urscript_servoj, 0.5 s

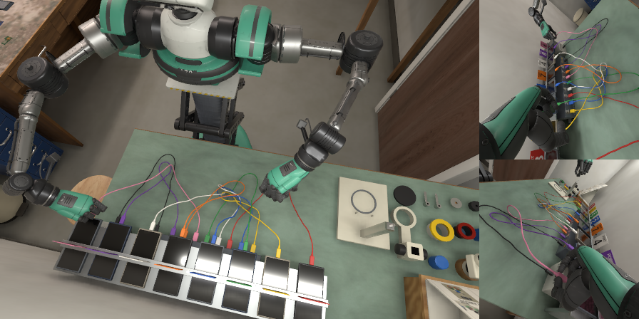R joints 86 44 -86 63 124 -69 -80, 586 -207 117, 7 5 -100, 2 100 5, 2, tips 17 34 106, 18 58 108, 7 45 62, -10 43 56, -22 42 51. L joints 78 97 -67 116 110 -54 -58, 451 360 231, 34 15 -93, -41 91 0, 14, tips 17 -27 106, 17 -67 107, 6 -44 74, -10 -40 66, -22 -40 59. Torso joints 264. Base. Camera 670 292 909, -41 -9 -91, -20 98 0
servoj([1.4959, 0.7595, -1.5017, 1.0927, 2.1576, -1.2125, -1.4032]) # right
rq_move(250) # right
set_thumb([0.017, 0.034, 0.106]) # right
set_index([0.018, 0.058, 0.108]) # right
set_middle([0.007, 0.045, 0.062]) # right
set_ring([-0.010, 0.043, 0.056]) # right
set_little([-0.022, 0.042, 0.051]) # right
servoj([1.3555, 1.6889, -1.1725, 2.0257, 1.9203, -0.9419, -1.0098]) # left
rq_move(218) # left
set_thumb([0.017, -0.027, 0.106]) # left
set_index([0.017, -0.067, 0.107]) # left
set_middle([0.006, -0.044, 0.074]) # left
set_ring([-0.010, -0.040, 0.066]) # left
set_little([-0.022, -0.040, 0.059]) # left
set_torso([0.264])
set_base([0.000, 0.000, 0.0000])

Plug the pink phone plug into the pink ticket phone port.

servoj([1.4957, 0.7517, -1.4989, 1.0801, 2.1552, -1.2099, -1.4051]) # right
rq_move(255) # right
set_thumb([0.018, 0.044, 0.101]) # right
set_index([0.021, 0.047, 0.101]) # right
set_ring([-0.010, 0.044, 0.056]) # right
set_little([-0.021, 0.041, 0.051]) # right
servoj([1.3554, 1.6880, -1.1725, 2.0247, 1.9201, -0.9421, -1.0098]) # left
rq_move(217) # left
set_ring([-0.010, -0.041, 0.066]) # left
set_base([0.000, 0.000, -0.0001])
